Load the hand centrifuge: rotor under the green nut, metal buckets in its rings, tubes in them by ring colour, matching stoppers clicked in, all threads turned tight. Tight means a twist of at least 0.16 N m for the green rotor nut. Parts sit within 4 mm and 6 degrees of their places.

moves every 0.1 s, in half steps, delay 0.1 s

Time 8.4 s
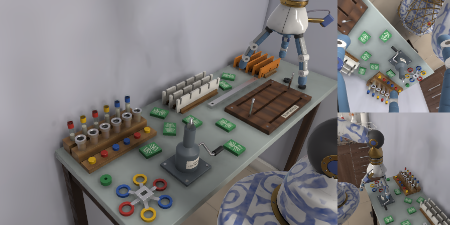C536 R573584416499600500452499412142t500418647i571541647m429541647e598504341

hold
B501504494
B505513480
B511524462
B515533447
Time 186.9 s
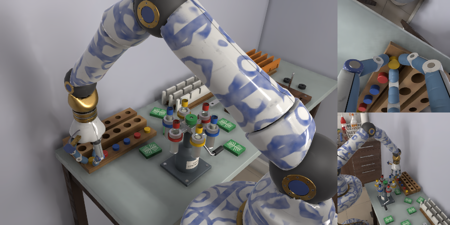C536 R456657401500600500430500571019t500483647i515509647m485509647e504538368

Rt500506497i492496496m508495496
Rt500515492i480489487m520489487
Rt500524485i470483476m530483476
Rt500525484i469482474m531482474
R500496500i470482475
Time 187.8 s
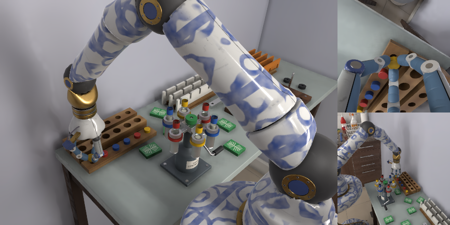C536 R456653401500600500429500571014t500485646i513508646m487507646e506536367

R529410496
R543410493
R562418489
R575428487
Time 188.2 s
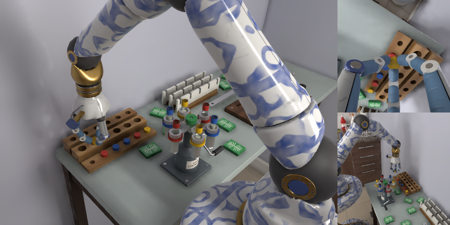C536 R461635400500600500430499571014t500485646i513508646m487507646e516524362

R584438486
R588444486
R593448485
R595450484
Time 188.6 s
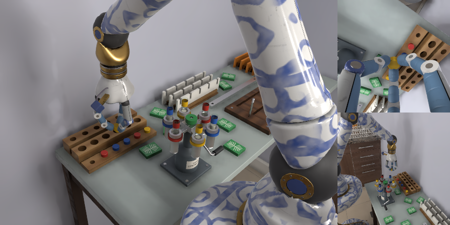C536 R478621398499600501429499571014t500485646i513508646m487507646e531512355

R595450484
R593450485
R593450485
R593450485
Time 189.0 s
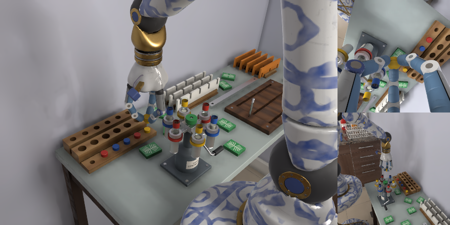C536 R500609394499600501429499571014t500485646i513508646m487507646e552504343

R594450484
R593454485
R584470486
R570490490
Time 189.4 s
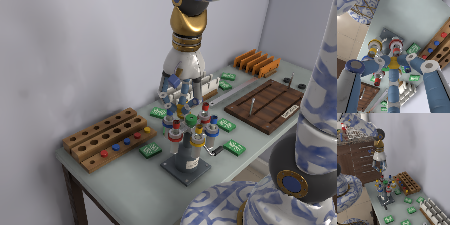C536 R520600391499600501429499571014t500485646i513508646m487507646e566502331

R543512494
R518524498
R504520500
hold
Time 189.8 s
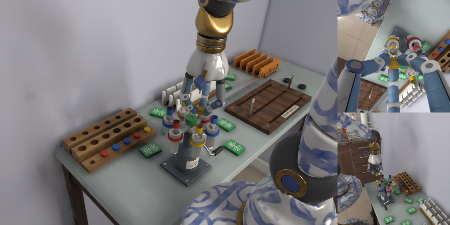C536 R527602390500600500429500571014t500485646i513508646m487507646e568503330

hold
hold
R499510502
R499522502
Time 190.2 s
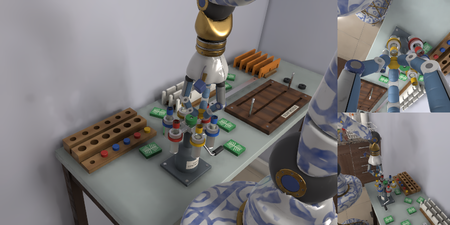C536 R527603390500600500429500571014t500485646i513508646m487507646e568503330

R500524500
R500520500
R500516500
R500512500
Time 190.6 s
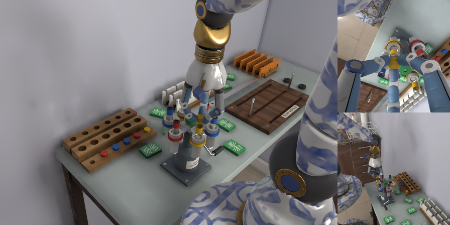C536 R527607390500600500429500571014t500485646i513508646m487507646e566502332

R500506500
hold
hold
R500508500
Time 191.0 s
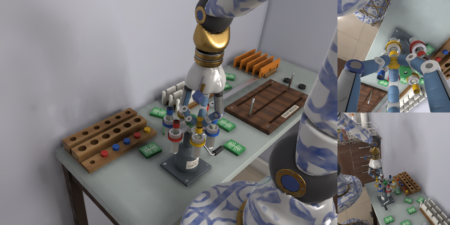C536 R527609390500600500429500571014t500485646i513508646m487507646e565502333

R502516501
R502520501
R500520500
R500520500
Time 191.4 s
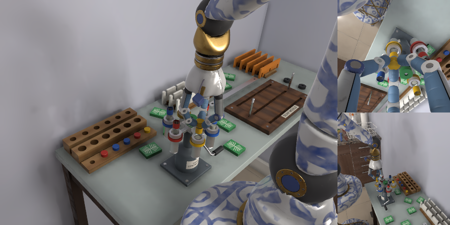C536 R528610390500600501429499571014t500485645i513508646m487507646e565502334

hold
R500510500
R500504500
R500498500
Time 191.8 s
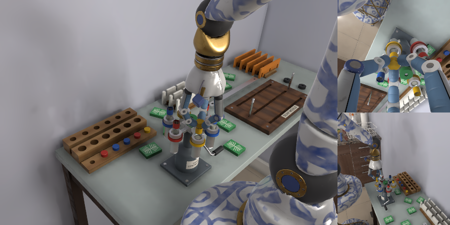C536 R528611390500600500429499571014t500485645i513508645m487507645e564502334

R500494500
R500494500
hold
hold
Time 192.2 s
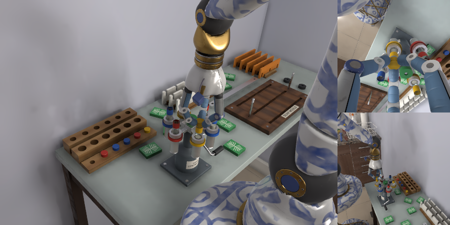C536 R528610390500600500429500571014t500485645i513508646m487507646e565502333

hold
Rt500513494i483490490m517491490
Rt500499500i499500500m501500500
Ri501500500m499500500
Rt500499500i501501500m499500500
Rt500499499i501501499m499501499
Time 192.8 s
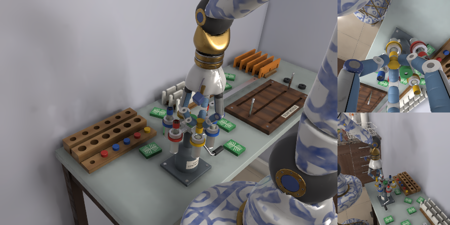C536 R528610390500600500429500571018t500483646i515508646m486508647e565502333

Rt500498499i501501499m499501499
Rt500497499i503501499m497502499
Ri502501500m498501500
Rt500498501i502501501m497502501
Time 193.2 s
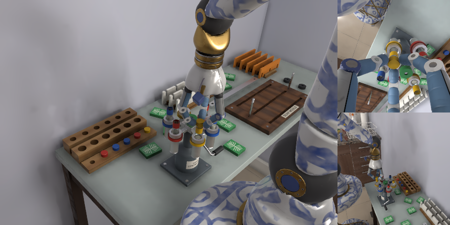C536 R528610390500600500429500571023t500480645i517510645m483509645e565502333

Rt500498501i502501501
R500490500i502501501m498501501
R500470500
R488450504t500499501i501501500m499501500
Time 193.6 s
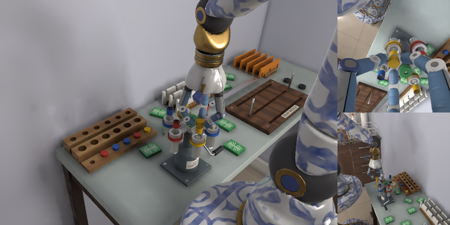C536 R528607390500600500429500571028t500478646i519511647m481511647e566502332

R471438509
R447458517
R423502523
R409540528
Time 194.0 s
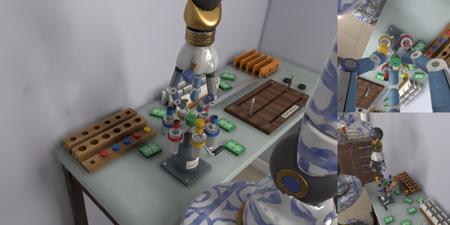C536 R520599393500600500429500571030t500477647i520511646m481512646e566502332

R407556527
R409560526
R410560524
R409562526501498503500
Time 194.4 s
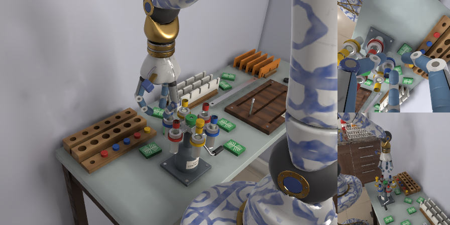C536 R500610398501600500429501571030t500477647i520511646m480512646e550505346

R409562526
R411562527
R409562526
R411566527
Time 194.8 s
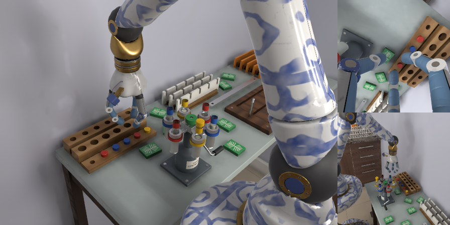C536 R481623403501600500429501570030t500477647i520511646m480512646e533512357

R416570524
R431576519
R452580514
R473572509
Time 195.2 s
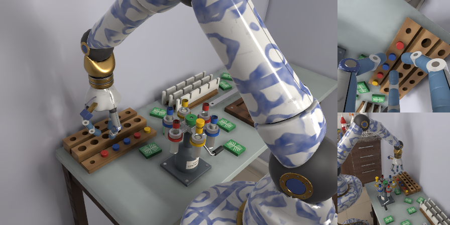C536 R465638407501600500429501570030t500477647i520511646m480512646e517525366

R490554505
R497532501
R500514500
hold
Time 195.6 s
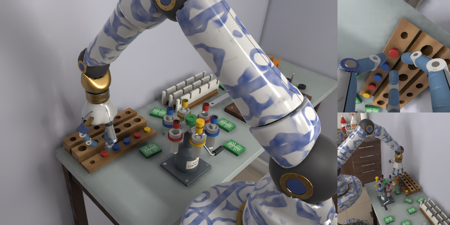C536 R463648408500600500429500570030t500477647i520511646m480512646e511532370

hold
hold
R500510500
R500524500
R500534500
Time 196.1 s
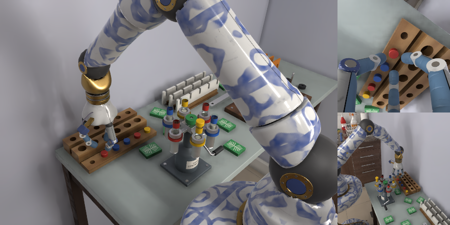C536 R463648408500600500429500570030t500477647i520511646m480512646e511532370

R500534500
R500528500
R502522501
R502512501
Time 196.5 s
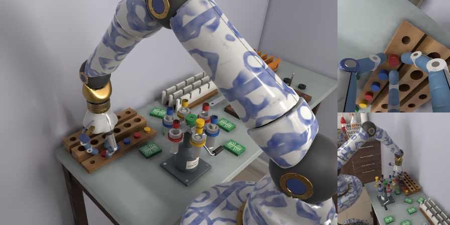C536 R463655408500600500429500570030t500477647i520511646m480512646e509536372

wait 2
R500500500
Rt500503500i498499500m502498500
Rt500505500i496498500m504497500
Rt500505500
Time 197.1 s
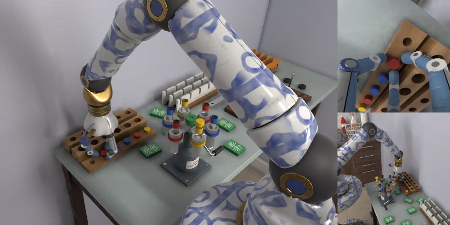C536 R463657408500600500429500570029t500478647i520511646m481511646e508537372

Rt500505500i496498500m504498500
Rt500505500i496498500m504498500
Rt500505500i496498500m504498500
Rt500505498i495497498m506497498
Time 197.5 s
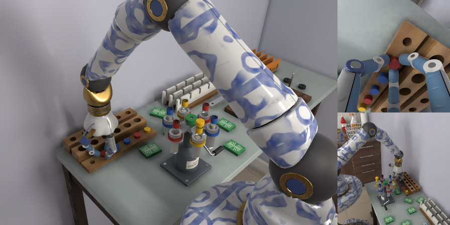C536 R463657408500600500429500570019t500484647i516509647m485509647e508537372

Rt500514492i483490489m518489489
Rt500523485i472483479m528483478
Rt500525484i470482476m531482475
R500496500
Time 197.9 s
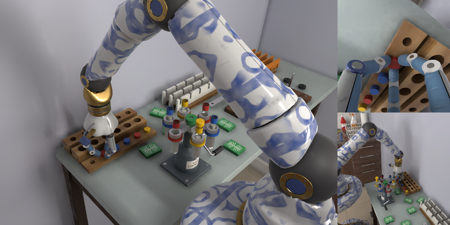C536 R463657408500600500429500570015t500486646i514508646m486508646e508537372

R500480500
R500458500
R500430500
R500410500
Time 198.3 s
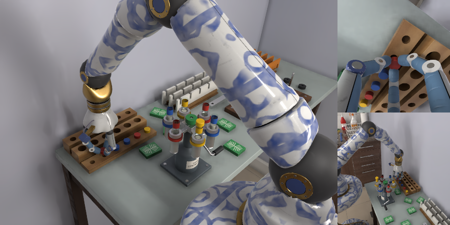C536 R463653408500600500429500570014t500487646i514508646m487508646e510535371

R500396500
R502392501
R510390502
R525392503
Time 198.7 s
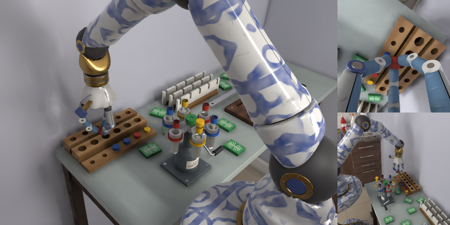C536 R463632408499600500429499570014t500487646i514508646m487508646e517525366

R547404505
R570420507
R591442508
R603462509
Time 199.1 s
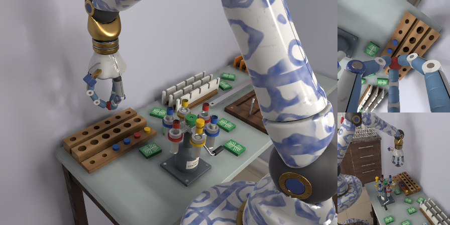C536 R472612409499600500429499570014t500487646i514509646m487508646e528515360

R610478509
R612488508
R612492508
R612492508
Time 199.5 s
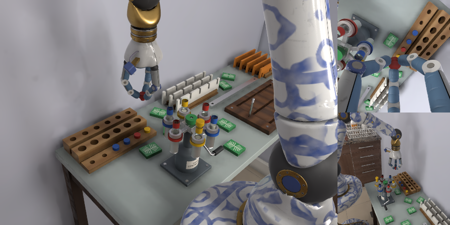C536 R495606411499600501429499570014t500487646i514509646m487508646e542508354

R612490510499500497500
R610490509
R602492508
R589494507
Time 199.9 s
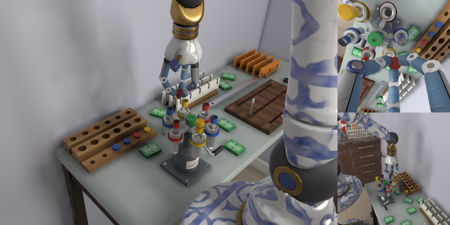C536 R518604413499600500429499570014t500487646i514509646m487508646e552505349

R564494505
R540496502
R523498502
R512500502
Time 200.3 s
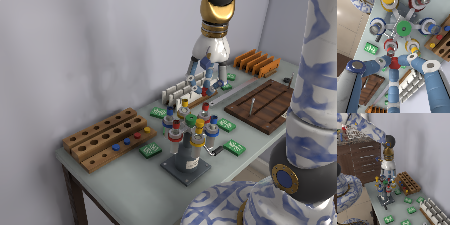C536 R532603415499600500429499570014t500487646i514509646m487508646e557504346

hold
hold
hold
R500510500
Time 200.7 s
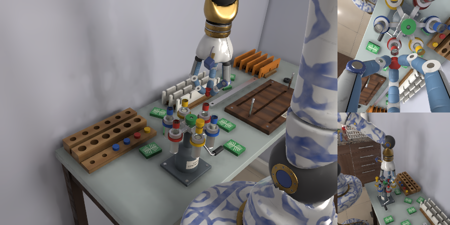C536 R534603415500600500429500570014t500487646i514509646m487508646e557504346

R498522499
R498524499
R498520499
R500516500
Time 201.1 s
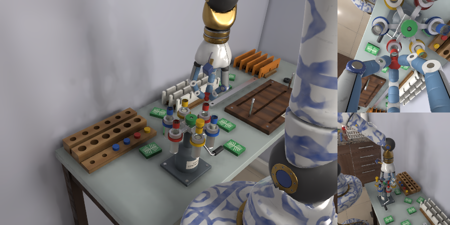C536 R534607415500600500429500570014t500487646i514509646m487508646e556504347

R500512500
R500506500
Rt500523486i470482476m530484476
hold
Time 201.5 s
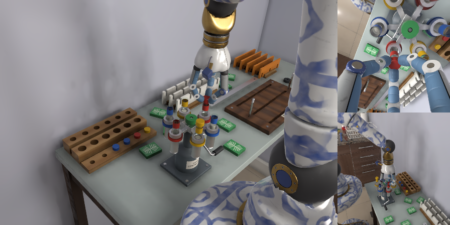C536 R534609415500600500429500570014t500487646i514509646m487508646e556504348

R500500500
R500502500
R500508500
R500516500
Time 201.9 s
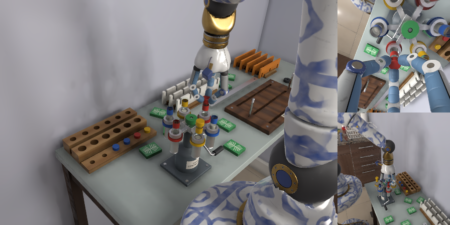C536 R534609415500600500429500570014t500487646i514508646m487508646e556504348

R500518500
R501520498
R500522500
R500518500t500524485i471483478m529483478
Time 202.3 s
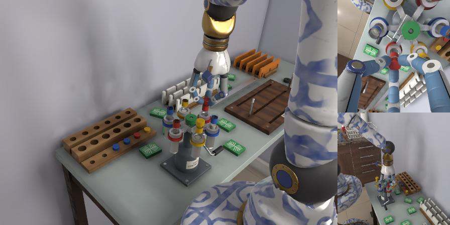C536 R534611415500600501429499570014t500487646i514508645m487508645e555504349

R500510500
R500506500
R500500500
R500494500
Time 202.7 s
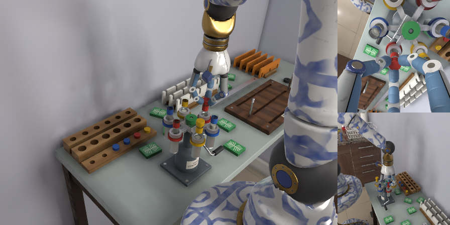C536 R534610415500600500429500570014t500487645i514509645m487508645e555505349

hold
hold
hold
Rt500512494i484490491m516490491
Rt500499500i499500500m501500500
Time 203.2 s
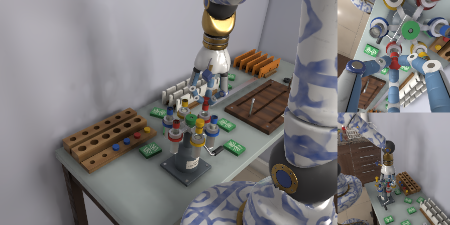C536 R534610415500600500429500570014t500487645i514509645m487508645e555504349

Ri501500500m499500500
Rt500499500i501501500m499501500
Rt500499499i501501499m499501499
Rt500498499i502501499m499501499
Rt500494500i504502500m496502500
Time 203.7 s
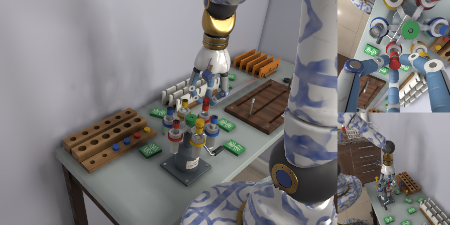C536 R534610415500600500429500570020t500484646i516510646m484509646e555504349

Ri504502501
Ri502501501
Rt500498501
R500488500
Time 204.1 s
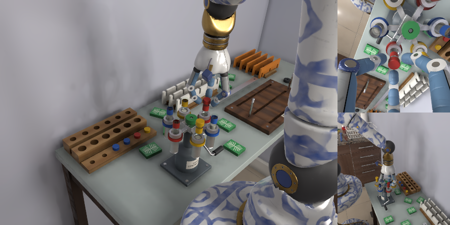C536 R534610415500600500429500570029t500478646i520512646m481511646e555504349

R500470500
R489450500
R470434501
R444448502
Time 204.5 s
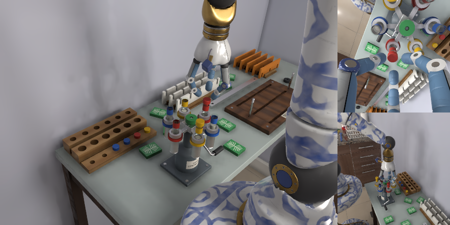C536 R532602415500600500429500570030t500477647i519512646m481511646e557504346

R416490503
R398526505
R395544506
R398548505
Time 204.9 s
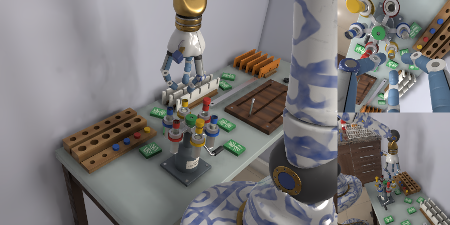C536 R514601415500600500429500570030t500477647i519512646m481511646e552505349

R399550503
R399552503
R401554504
R403558502e428538533
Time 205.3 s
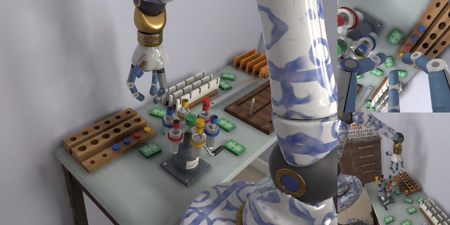C536 R493612416501600500429501570030t500477647i519512646m481511646e539510358

R409568503
R424580504
R439592503
R457598501
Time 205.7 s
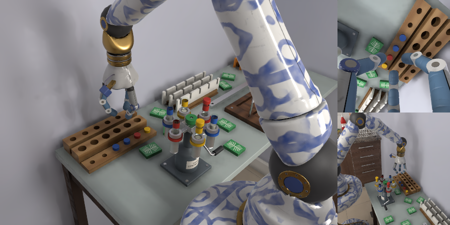C536 R474629416501600499429501570030t500477647i519512646m481511646e521522367

R474594501
R489578502
R497558501
R500534500
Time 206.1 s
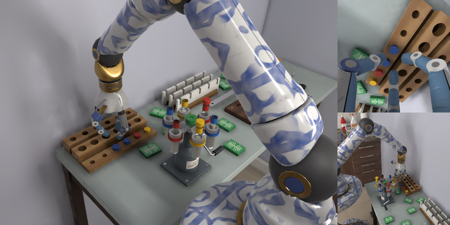C536 R470645416501600500429501570030t500477647i519512646m481511646e515530372

R503514499
hold
R500498500
hold
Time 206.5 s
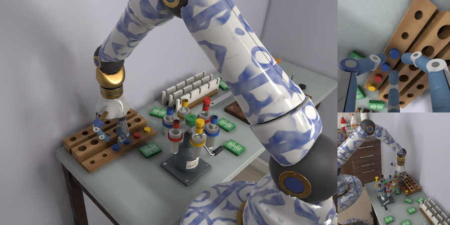C536 R470648416500600500429500570030t500477647i519512646m481511646e514532373

R499506502
R499516502
R499526502
R500534500
R500534500
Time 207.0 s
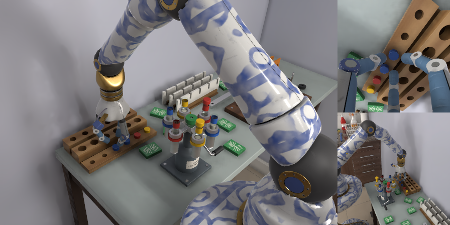C536 R470651416500600500429500570030t500477647i519512646m481511646e513533374

R500526500
R500516500
hold
R500502500
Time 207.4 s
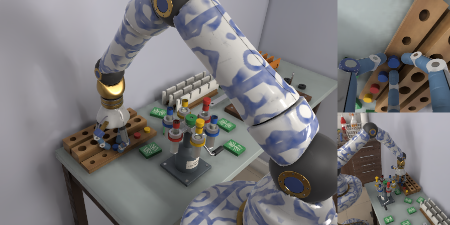C536 R470657416500600500429500570030t500477647i519512646m481511646e511536376

hold
hold
Rt500506500i496497501m503498501
Ri496497501
Rt500506500i496497500m504498500
